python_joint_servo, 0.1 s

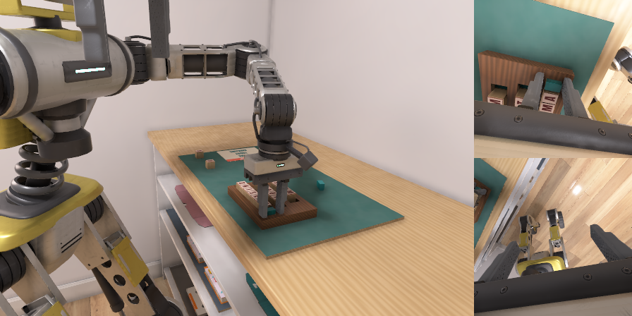R joints 150 44 -108 113 -42 98 -115, 301 -163 361, 0 0 -100, 0 -100 0, 110. L joints 92 33 -106 104 -92 75 20, 422 112 43, 0 0 -100, -77 -64 -1, 30. Torso joints 368. Base. Camera 499 -483 365, -24 91 -33, 97 26 2
right.servo_j([2.612, 0.767, -1.887, 1.970, -0.738, 1.708, -1.999])
right.gripper.move(0.110)
left.servo_j([1.614, 0.573, -1.857, 1.807, -1.603, 1.308, 0.356])
left.gripper.move(0.030)
torso.move(0.368)
base.move(0.000, 0.000, 0.000)

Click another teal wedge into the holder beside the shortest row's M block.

left.servo_j([1.638, 0.580, -1.840, 1.818, -1.578, 1.332, 0.354])
